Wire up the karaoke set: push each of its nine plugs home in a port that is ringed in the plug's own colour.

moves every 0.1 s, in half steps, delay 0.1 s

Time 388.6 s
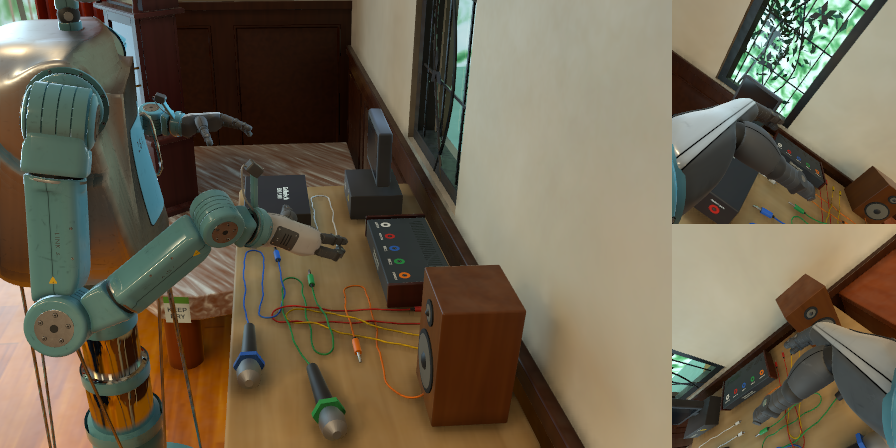C527 R492635509523530592584541465096t515488623i521606624m504606625e398649456 L435641644567520428426506433096t515512623i521394624m504394625e331635614

hold
Lm500502500
Li498500500m500519499
Li496500500m500544485
Li495500500m501554462
Lm502540457
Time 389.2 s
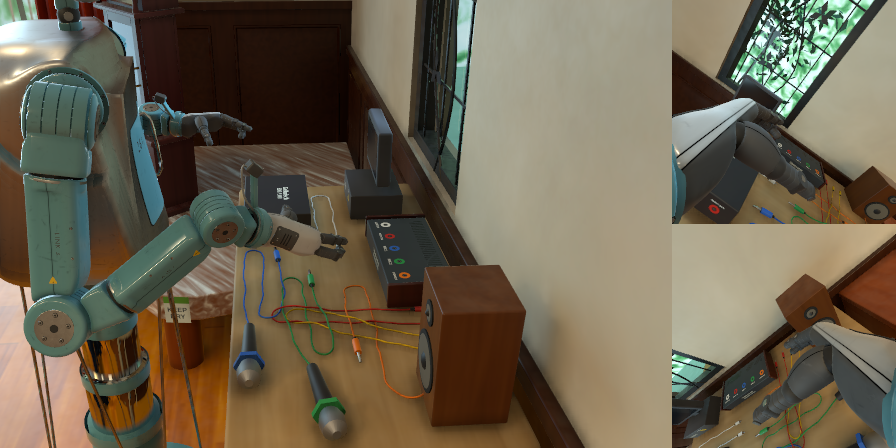C527 R492635509523530592584541465096t515488623i521606624m504606625e398649456 L435641644567520428426506433080t515512623i517394624m504440608e331635614

Li498500500m502517470
Lm501504488
Lm500501494
Lm500500495
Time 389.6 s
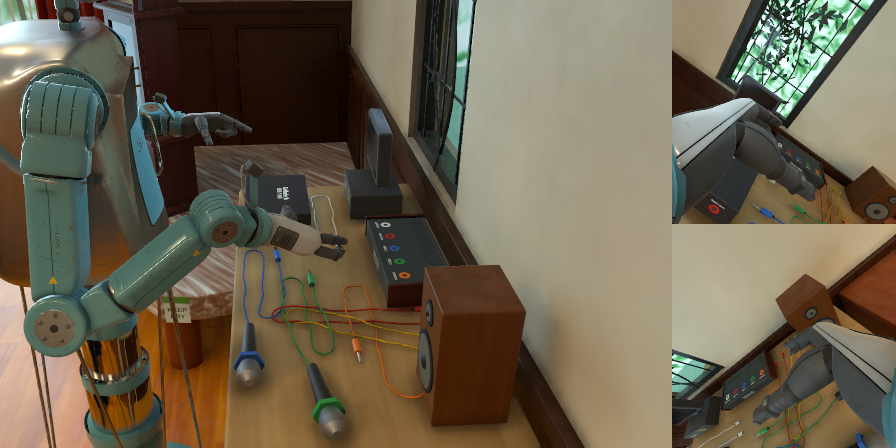C527 R492635509523530592585541465096t515488623i521606624m504606625e398649456 L435641644567520428426506433072t515512623i516395624m506456578e331635614

Rm500498500
Ri498500500m500481499
Ri496500500m500456485
Ri495500500m501446462
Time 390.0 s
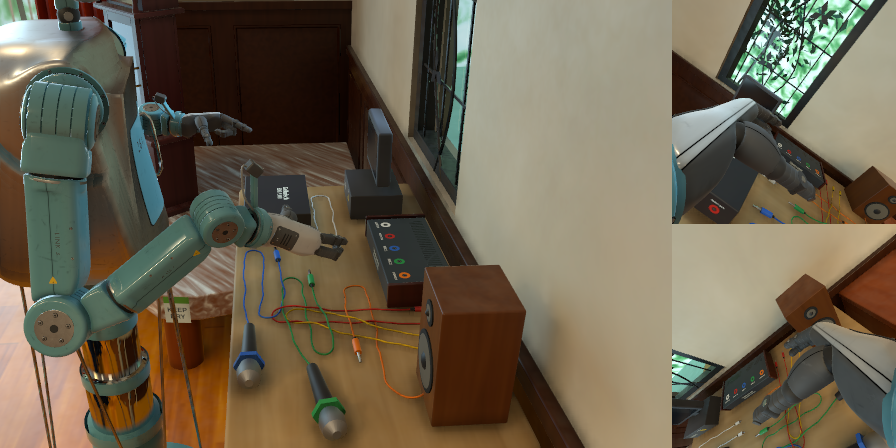C527 R492635509523530592585541465096t515488623i520606624m504593625e398649456 L435641644567520428426506433072t515512623i516395624m506456574e331635614

Rm502460457
Ri498500500m502483470
hold
Rm500499494
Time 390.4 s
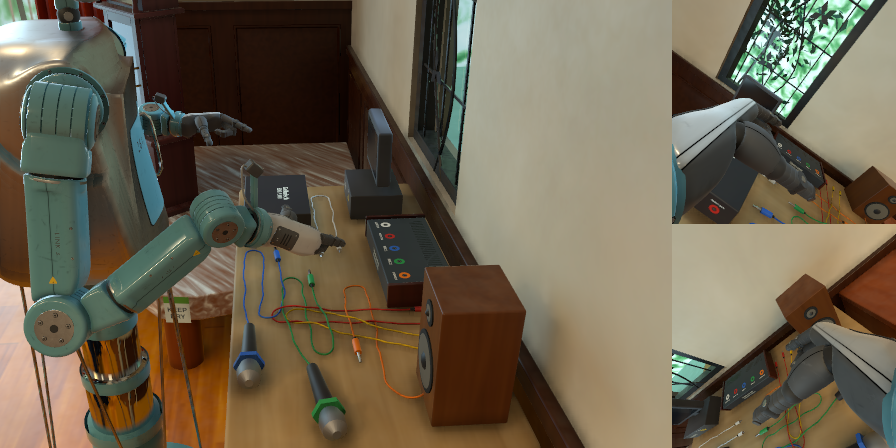C527 R492635509523530592585541465071t515488623i516605624m506544580e398649456 L435641644567520428426506433072t515512623i516395624m506456574e331635614

Ri500499500m500500495
R503498499497498496500t500506501i500494501 L513500500503502504500t500494501i500505501
R508498498492492489500t500511501i500491501 L536498501506504506500t500489501i500511501
R515496494484486483500t500512501i500488501 L561496501512506511500t500488501i500512501
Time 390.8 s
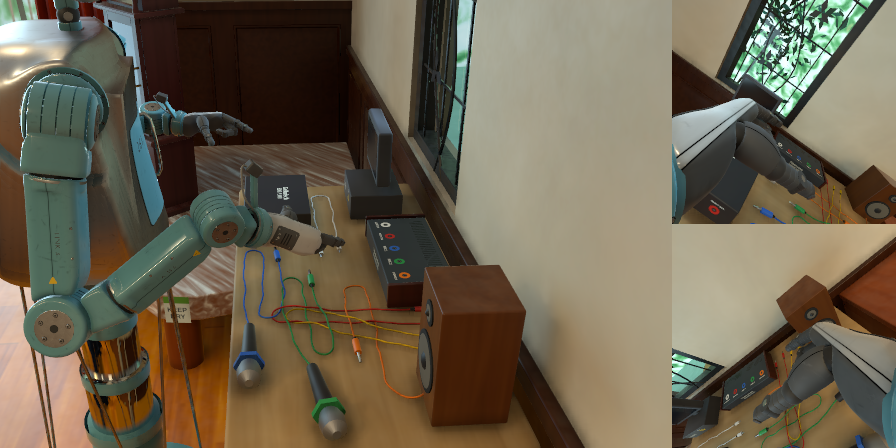C527 R492635509523531592586539466066t515491624i516601625m506544574e399649456 L437641644566521428426505433066t515509624i516398625m506456574e331635615

R521494491479484475500t500511499i499486493 L583494502517508514500t500490499i500513495
R524492490475482471500t500511493i500487488 L599494501526510514500t500490493i500513487
R525492491472478467500t500513485i501488484 L613494502535510515500t500488485i500513483
R526492489472478464500t500510484i501490489 L617492502543508512500t501489484i501510488
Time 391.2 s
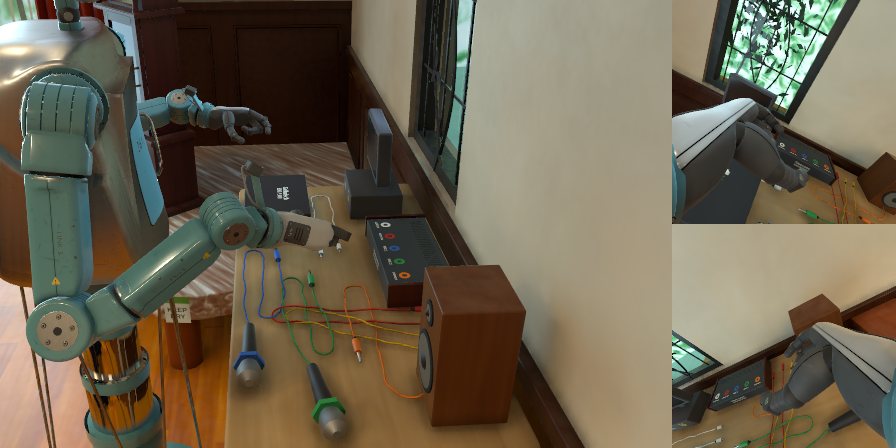C527 R496634507517544588596514475036t516511618i516580613m506544574e404645447 L457641644557541429420509441037t516491617i516420613m506456574e344633637

R527492487470478463500t501508489i501490495 L616490499550506509500t501490489i501510495
R526490489470480463500t501511495i501491499 L609492500553504503500t501488495i501509499
R526490489470480463500t501510498 L603492499553502499500t501490498i501505500
R526492489468482462500t500503499i500498499 L597494498552500496500t501491499i501505500
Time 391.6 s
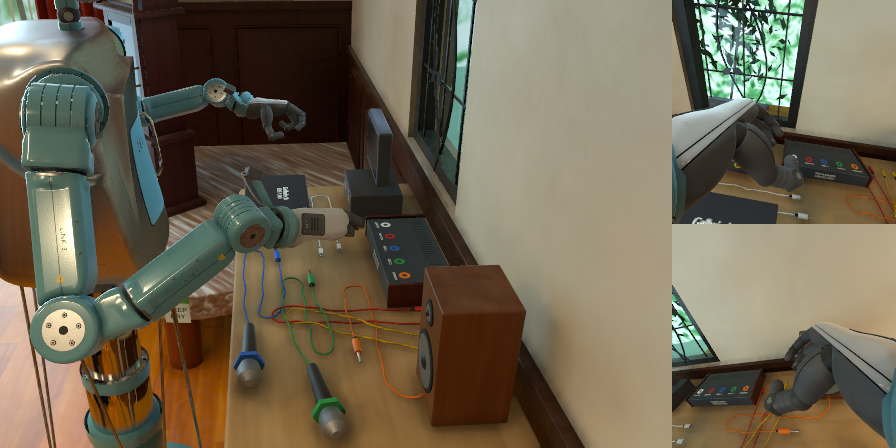C527 R502633504518558580598484490018t517523607i517569608m506544574e410640439 L480640644553566446417526450018t517477607i517431608m506456574e364631650

R525492488468482462500t501508497i502491495m500500497 L590494497553500495500t499501499i500503499
R525492488468482462500t500499500i500499500m500500501 L587496495552502492500t500495498i502510496m500500497
R524490490468484462500t500501501m500500501 L582498495551502489500t500502500i500501500m500500501
R525492491468486462500t500504499i500497499m500500499 L580498495552502487500t501498501m500500501
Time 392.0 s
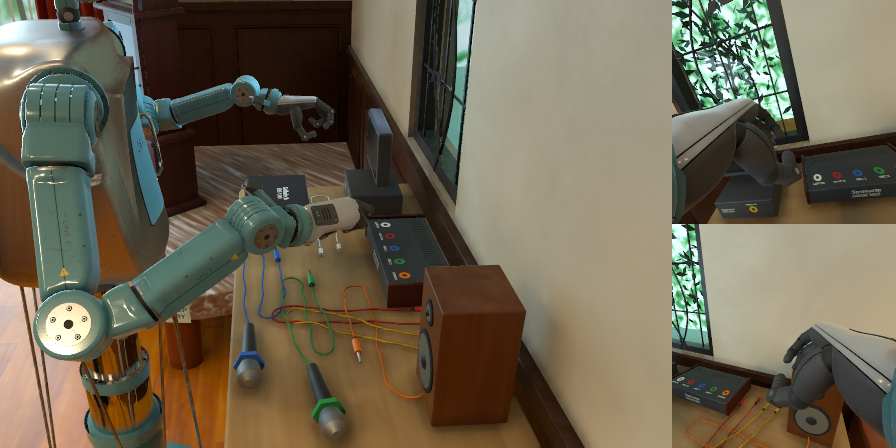C527 R508632501526569567590457509014t517526606i517566607m506543574e414634432 L498640644557578473419547465010t517473605i518438606m506457573e381633649

R525492491467486464500t501501500i500502500m500500501 L577498496551502486500t501498500i500501500m500500501
R524492490465488463500m500500501 L571498495546502486500t501491497i502509496m500500497
R524492490466488461500t500497501m500500501 L560500494541502488500t500499500i500501500m500499500
R521494491469490465500 L546500495533502490500i499495502m500500501
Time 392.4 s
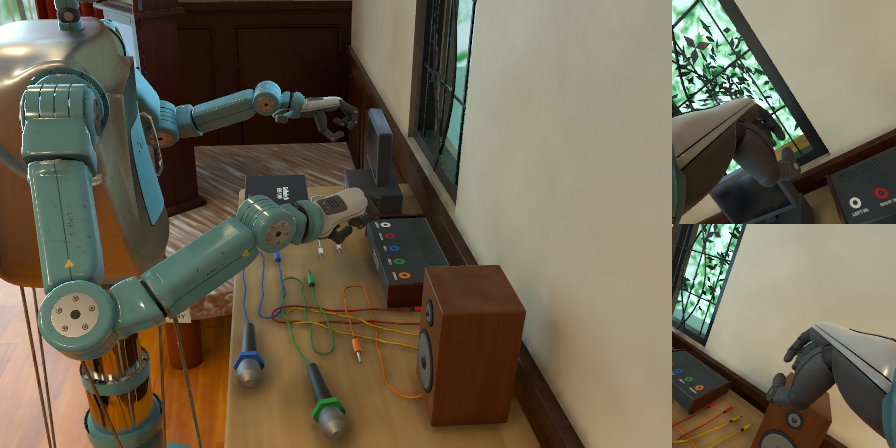C527 R513630499540575552574440529014t518527606i518567607m506543574e419628427 L513639644564577498424563484004t518468605i519441605m506456573e394635644

R518494492473492470500 L533500497524502493500
R515496494477496476500 L519500499515500494500i499497501
R512498495483496482500 L507500499
R505498498491498488500
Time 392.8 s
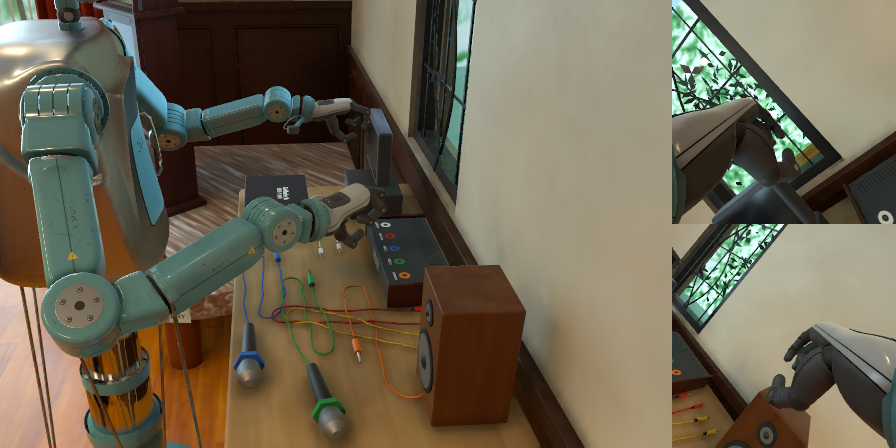C527 R517629497552575541561434543015t517526606i517568607m506543574e421624425 L518639644567574507426567493010t518471606i517435608m506457574e398636641

R503500499
hold
hold
hold
R500504500 L500504500
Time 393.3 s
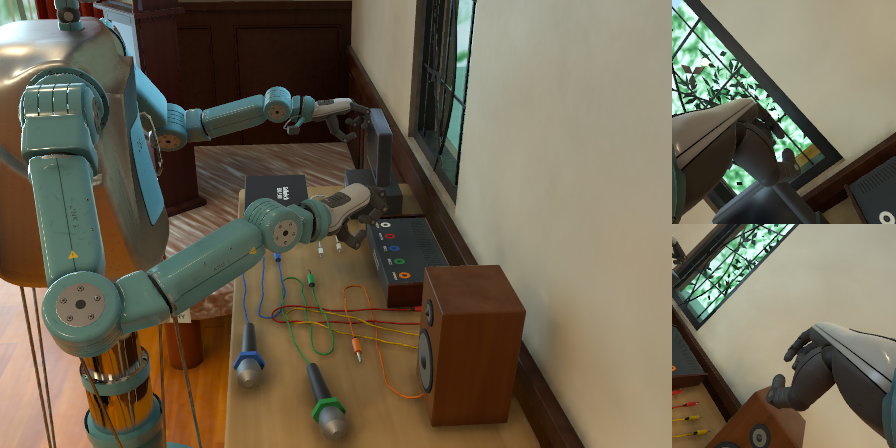C527 R518629497554574540559433544015t517526606i517568607m506543574e421624425 L518639644567574507426567492010t518471606i517435608m506457574e398636642

R500514500e502508496 L500514500e502516496
R500528500e504518493 L500528500e502532496
R500540500e505530491 L501542498e501544498
R502550501e504536493 L502550501e501548498
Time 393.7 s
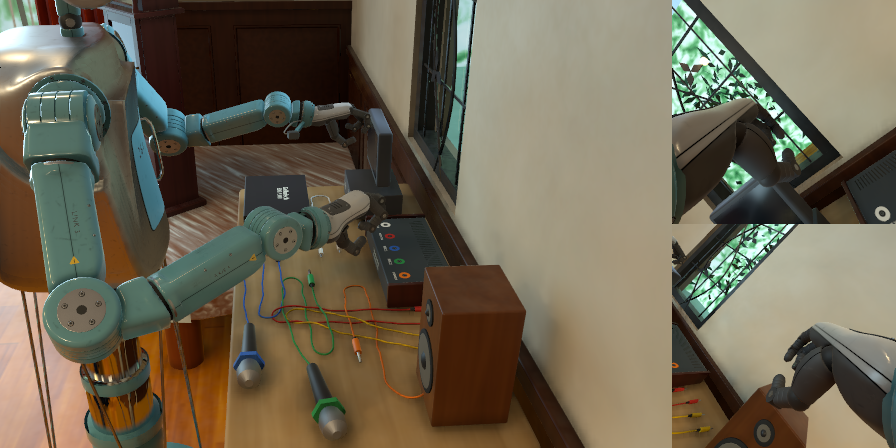C527 R518634497553574540559433544015t517526606i517568607m506543574e421626424 L518643644567574507426567492010t518471606i517435608m506457574e398639641

R500556500e503538495 L500558500e499550497
R500550500499500502500e502538496 L500552500e501548498
R500544500e502538496 L500544500e502546501
R501542498e502538496 L500540500e502546501
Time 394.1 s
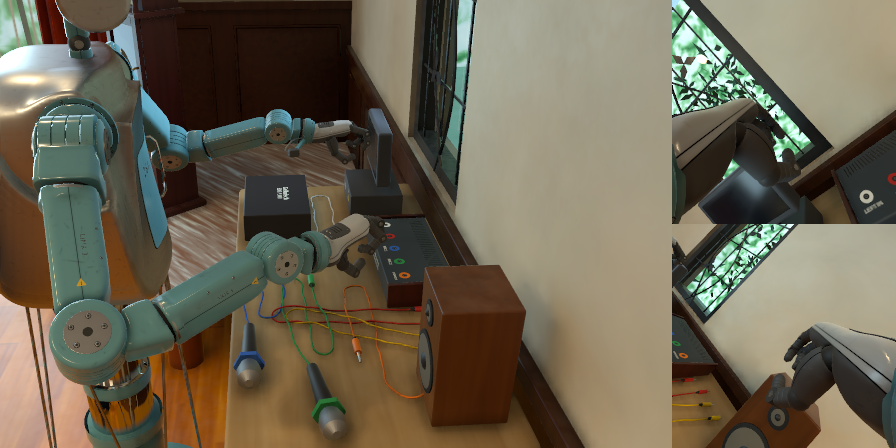C527 R518644497553575540560433545015t517526606i517568607m506543574e422634423 L518655644567574506426567492011t518471606i517435608m506457574e398649641

R501544498e502538496 L500542500e502546501
R500544500e502538496 L500542500e502546501
R499542502e502538496 L500544500501500503500e502546501
R500540500e502538496 L500542500e504546502
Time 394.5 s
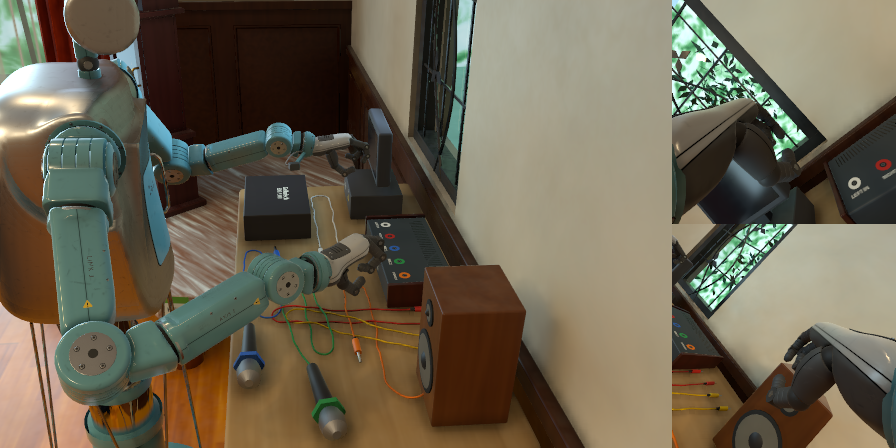C527 R518654497553575540560434545015t517526606i517568607m506543574e422642422 L518664644566574507426567492011t518471606i517435608m506457574e398658641

R500542500e502540496 L500540500500500500500e502546501
R500542500e502540496 L500540500e501546503
R500542500e502538496 L500542500e501546503
R500540500e502536496 L500540500e501546503
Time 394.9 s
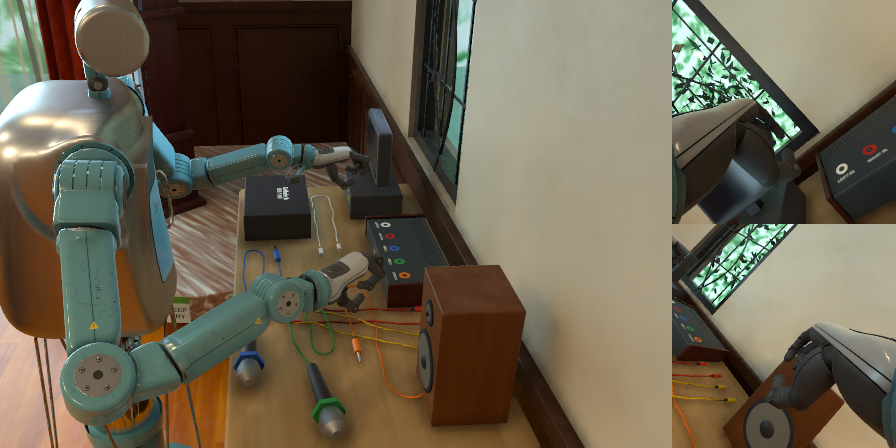C527 R518662497553575540560434545015t517526606i517568607m506543574e422650421 L518672644566575507426566492011t518471606i517435608m506457574e398668641

R500532500e503534495 L500532500e503544504
R500520500501500498500e504526493 L500520500e503536504
Re503512495 L500506500
L500498500501500498500
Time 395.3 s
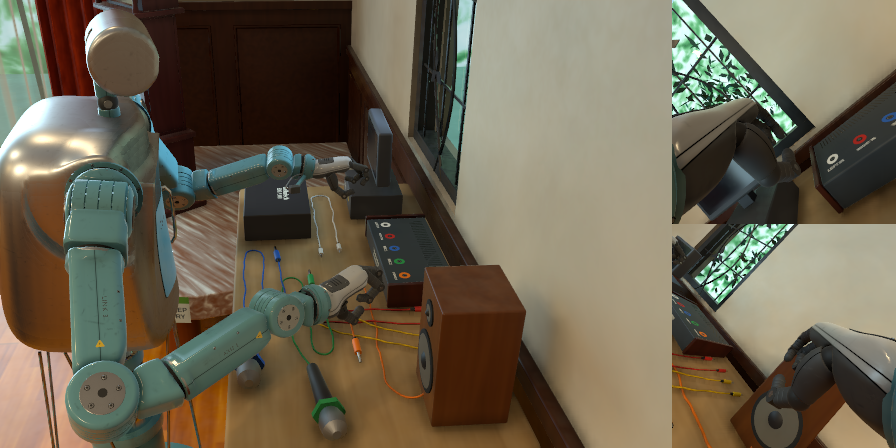C527 R518668497553574540560433544015t517526606i517568607m506543574e423657420 L518678644566575507426566492011t518471606i517435608m506457574e398677642

hold
hold
R500502500 L500504500
hold
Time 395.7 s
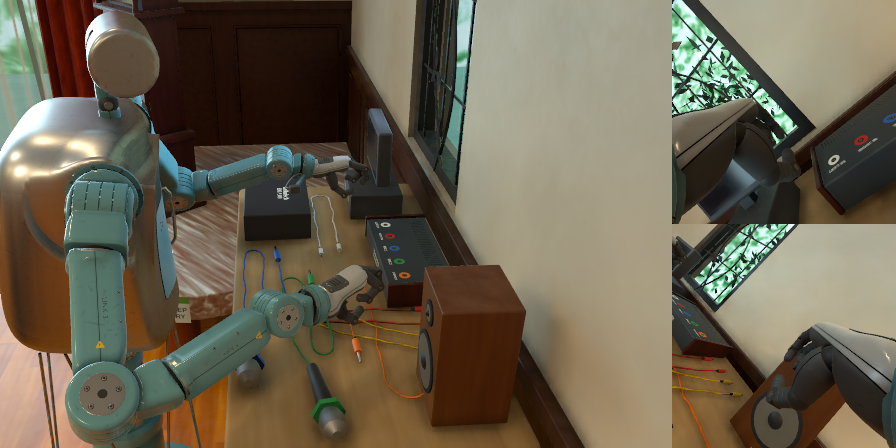C527 R518668497554574541559433544015t517526606i517568607m506543574e423657420 L518678644567574507426567493011t518471606i517435608m506457574e399678642

L495508497497500505500
L488514493494502515500
L481528490492502527500
L479542489490502535500
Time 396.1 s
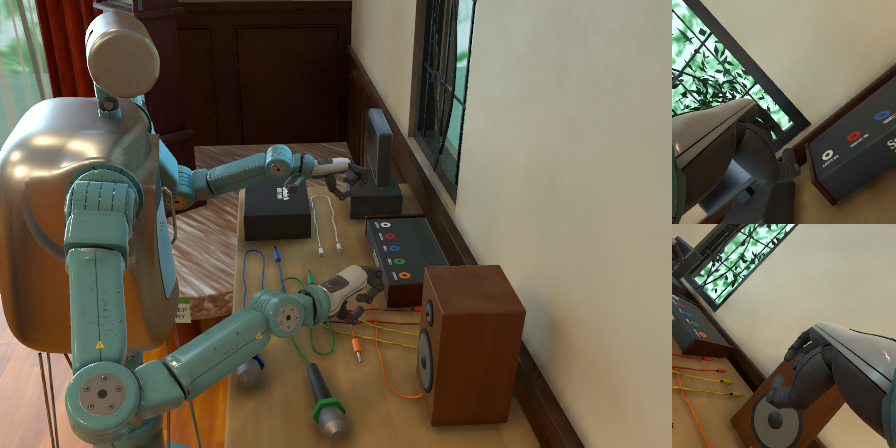C527 R518668497553574541559433544015t517526606i517568607m506543574e423657420 L516681643559581504420559491011t518471606i517435608m506457574e398676644

L478556486488504543500
L477564488485504549500
L479570489486504551500
L480572487485504553500
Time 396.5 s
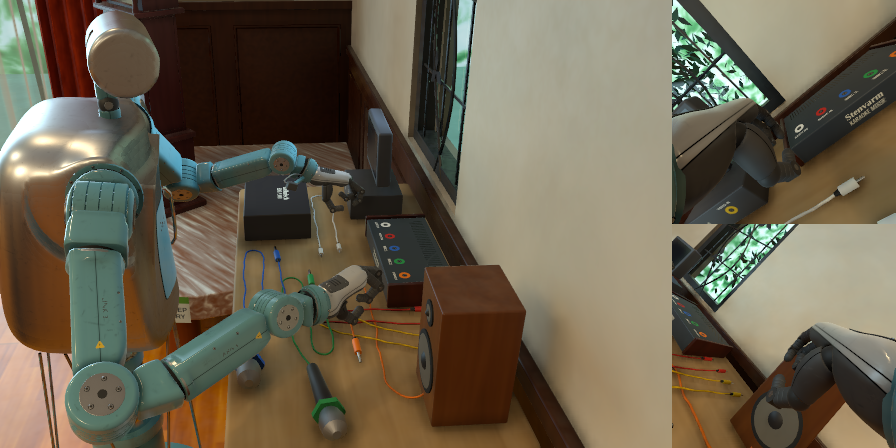C527 R518668497553574540559433544015t517526606i517568607m506543574e423657420 L511692640534594496406533489011t518471606i517435608m506457574e401674647

L482566488486504547500
L483560489489502537500
L484552491494502524500
L488542493
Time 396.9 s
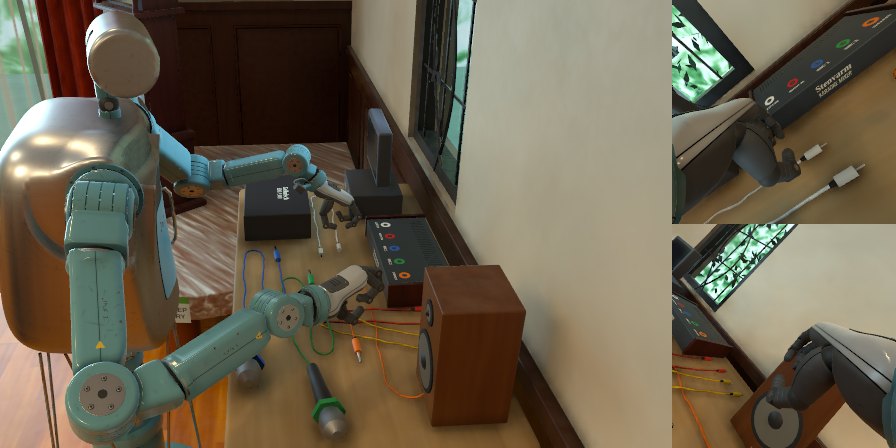C527 R518668497553574540559433544015t517526606i517568607m506543574e423657420 L506706638504599487401502490011t518471606i517435608m506457574e408671647

L491528495499500502500
hold
hold
L501502498
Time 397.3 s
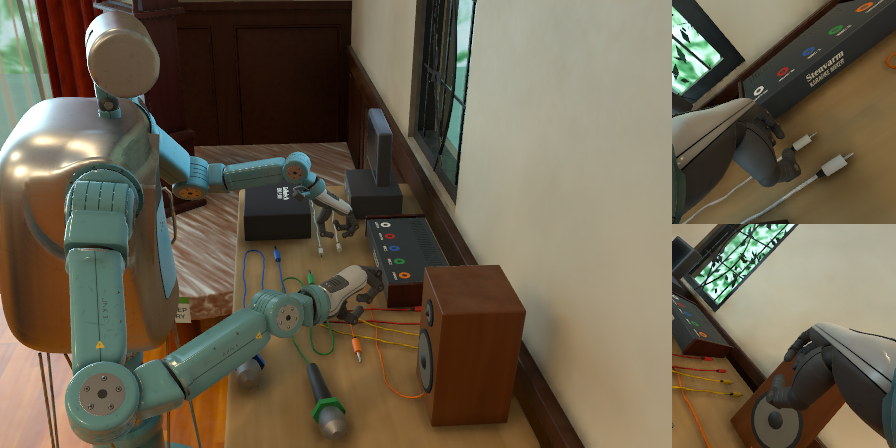C527 R517668497553574541559433544015t517526606i517568607m506543574e423657420 L504711637501599486401500490011t518471606i517435608m506457574e408672646

L501510489
L504518480500502500500
L504526480
L504528484t500498500i500503500
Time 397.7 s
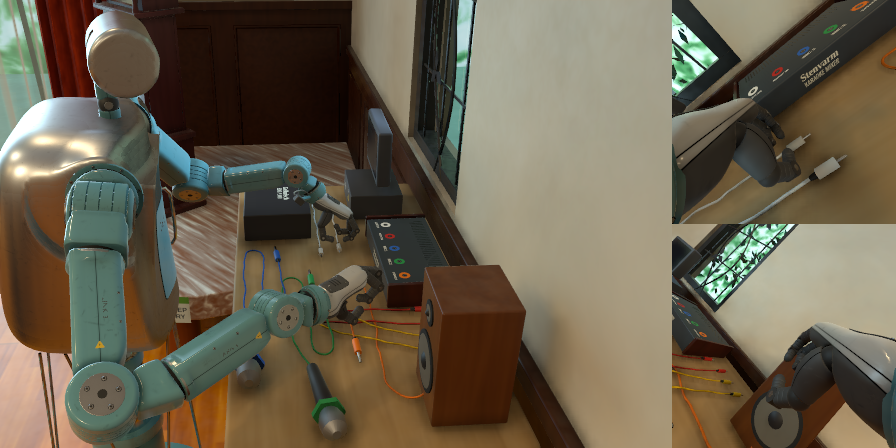C527 R518668497553574540559433544015t517526606i517568607m506543574e423657420 L505714634501599486400500491011t518471606i517435608m506457574e408673644

L500524491t500495500i501505500
L499518497
L500510500i501505500
Li500505500
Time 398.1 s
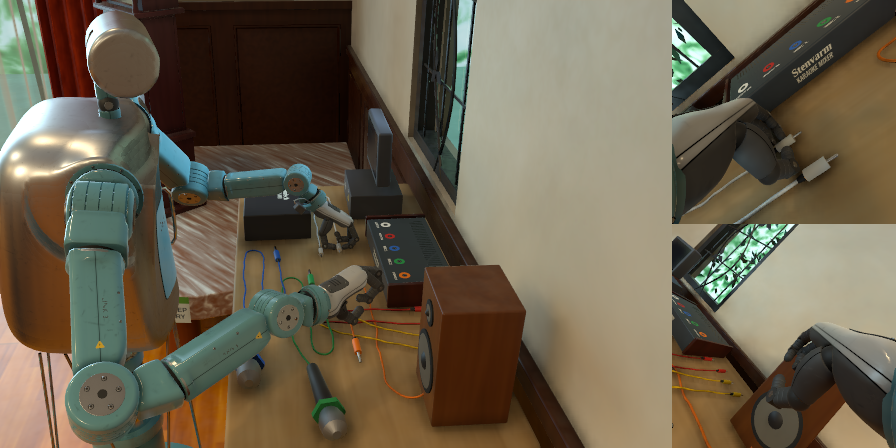C527 R517668497553574541559433544015t517526606i517568607m506543574e423657420 L505717633502599486400500491004t518467606i518439607m506457574e408674643

hold
Lt500502500i499500500
Lt501496498i501504498m500500499
Lt501491495i502508495m500500497
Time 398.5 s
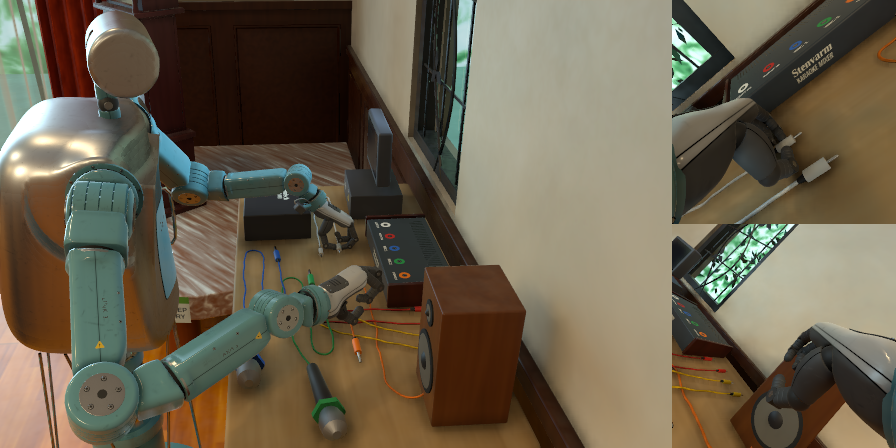C527 R517668497553574541559433544015t517526606i517568607m506543574e423657420 L505717633502599486400500491003t518467606i518442607m506457574e408674643

Lt501487494i502512493
Lt501489495m500500497
Lt501489495i502512494m500500497
L500492500t502485492i503515492m500500497
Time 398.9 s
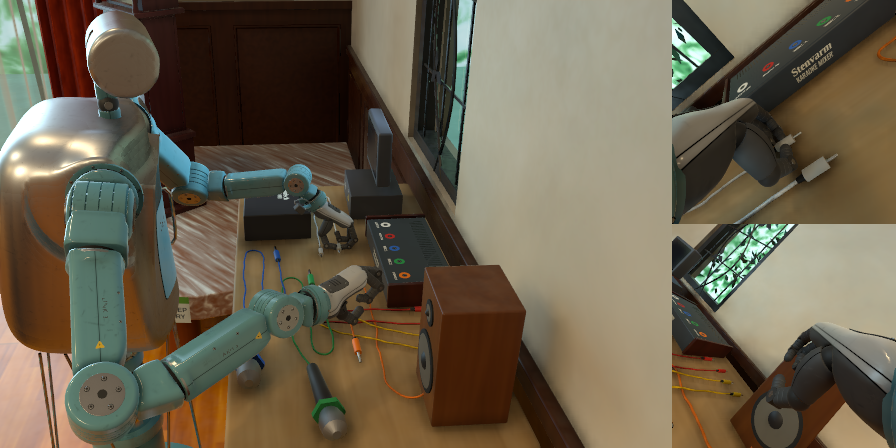C527 R517668497553574541559433544015t517526606i517568607m506543574e423657420 L505718633502599486400500491000t518464605i519443606m506456570e408674642

L500474500502502501500t502484492i502516491m500500497
L503458499509506496500t503482490i501517489m500500497
L504452497523514492500m500500497
L505450496533520489500
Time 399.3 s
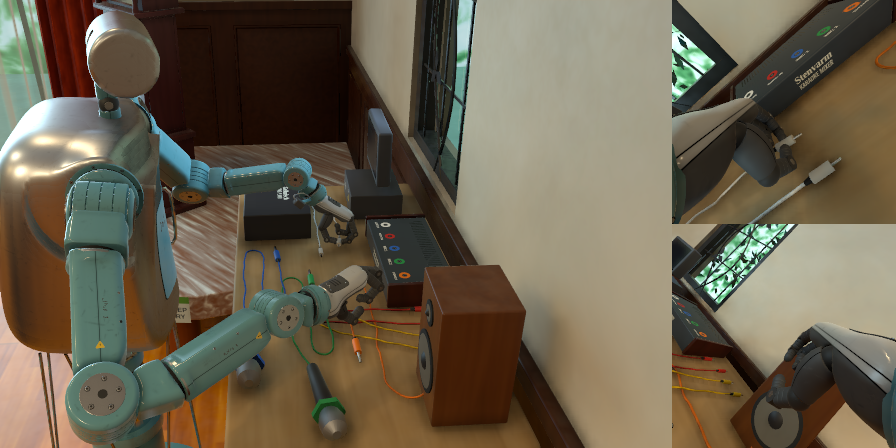C527 R518668497553574541559433544015t517526606i517568607m506543574e423657420 L505712633503600491400502494000t517464605i519444607m506456567e408673644

L509448496542524486500m500500497
L513448498544526485500
L519448499545528484500
L524450502545528484500m500498499
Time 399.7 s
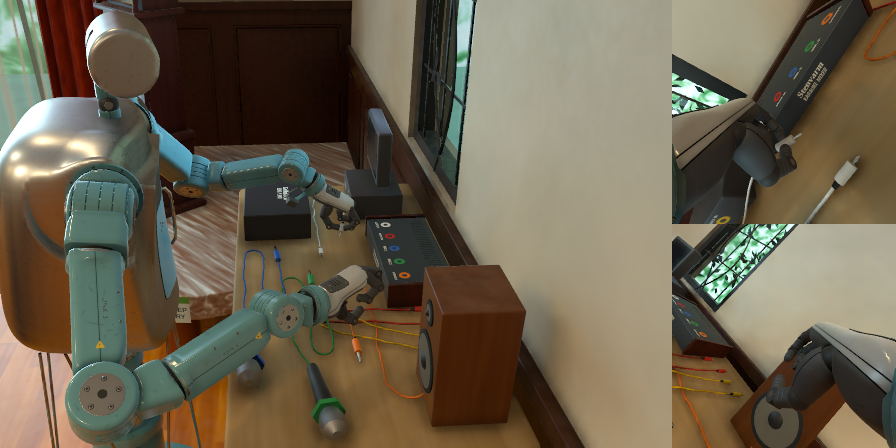C527 R518668497553574540559433544015t517526606i517568607m506543574e423657420 L508701633514597519402511513000t517464605i519444607m506456563e409671647

L528456504545526484500
L532462504545526484500
L536464506545526484500
L539468507544526485500
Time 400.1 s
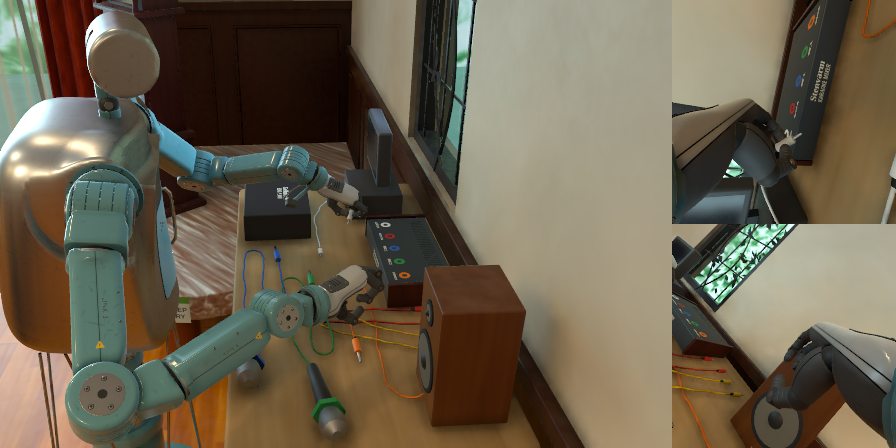C527 R518668497553574540559433544015t517526606i517568607m506543574e423657420 L516691635533582547409514539000t517464605i519444607m506455563e412667649

L541472508544526485500
L542476511545526484500
L543482512547528484500
L547492514545528484500
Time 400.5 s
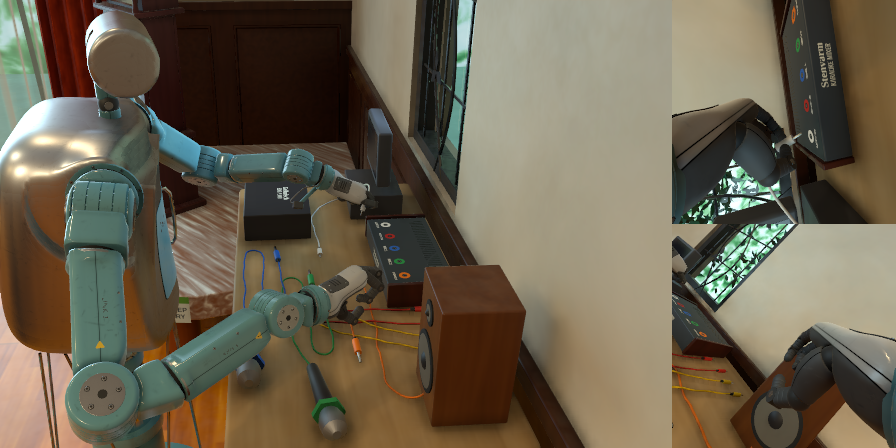C527 R518668497553574540559433544015t517526606i517568607m506543574e423657420 L525684638552558563420507559000t517464605i519444607m506454563e415664650

L549506515545528484500
L545518513543524484500
L538524509537522486500
L529526505525516491500
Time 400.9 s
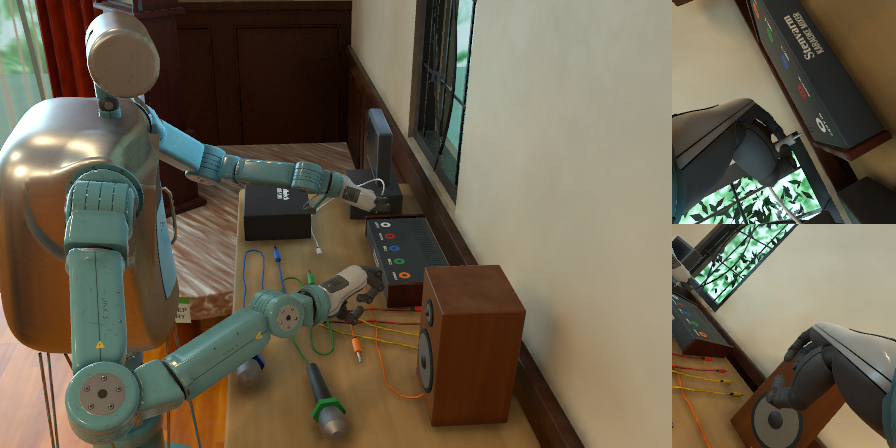C527 R518668497553574540560433544015t517526606i517568607m506543574e423657420 L535686640568532566432495573000t517464605i519444607m506454563e418664648

L525526504515510494500
L518520501
L509510500
L502500501500500500500
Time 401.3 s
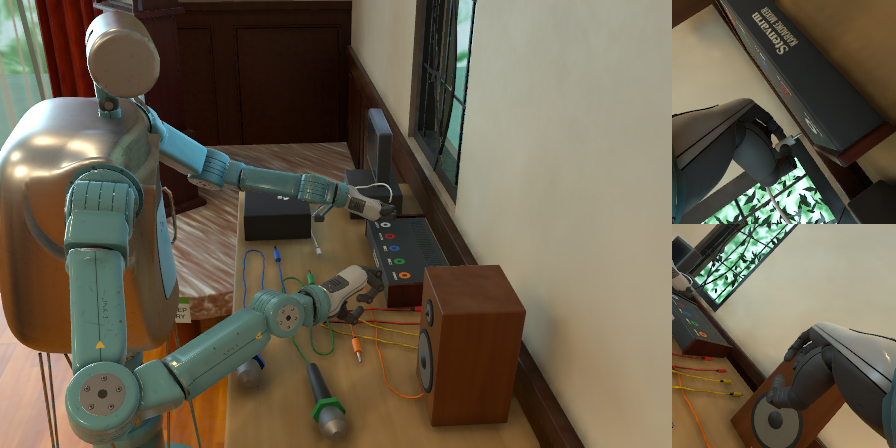C527 R518668497553574540560433544015t517526606i517568607m506543574e423657420 L539690641572526564435492576000t517464605i519444607m506454563e420665646

hold
hold
L498506499499500490500
L495512497498498478500
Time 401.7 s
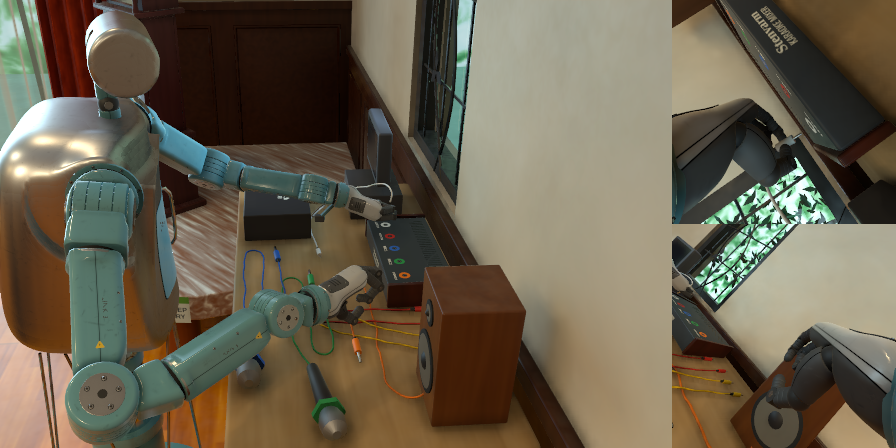C527 R518668497553574541559433544015t517526606i517568607m506543574e423657420 L539690641572525564435493576000t517464605i519444607m506454563e420665646

L493516496496498473500
L492516498496498473500
L493518501
L496518500
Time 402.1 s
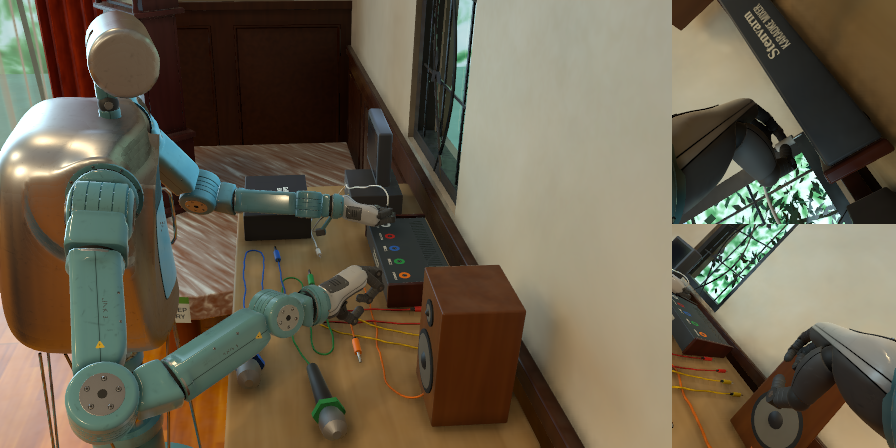C527 R518668497553574540560433544015t517526606i517568607m506543574e423657420 L538693640575514564434506575000t517464605i519444607m506454563e415676634

L499512502501500498500
L500514500
hold
hold
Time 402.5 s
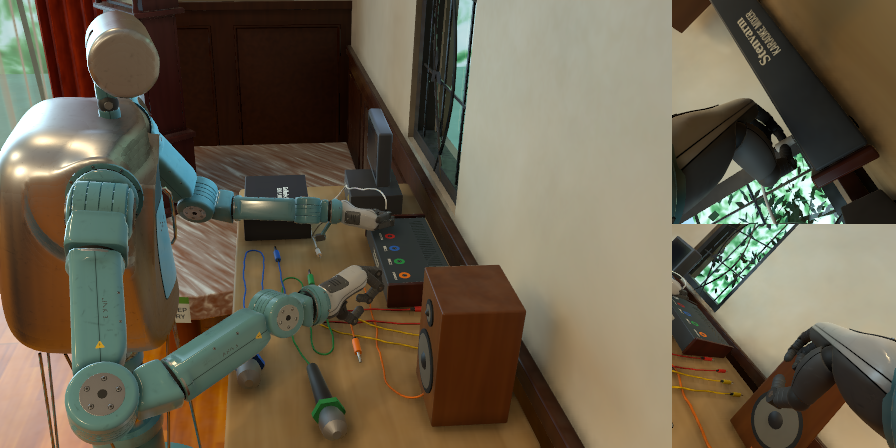C527 R517668497553574540559433544015t517526606i517568607m506543574e423657420 L538695640575513564435507575000t517464605i519444607m506454563e414679629

hold
L497512501t505480488i505519486
L497518501i505520486
L497518501
